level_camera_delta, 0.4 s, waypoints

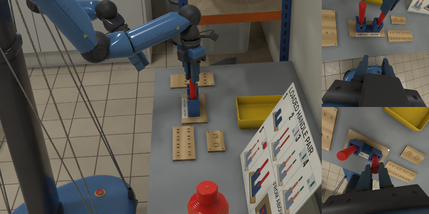R 35 917 1586, 0 100 0, 58 0 -81, 20. L -137 895 1659, 48 82 -31, -29 -19 -94, 36. Base. Camera 1075, -4 54 84, 100 8 0

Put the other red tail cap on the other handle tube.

R500500500500495500510 L500500500 B500500500
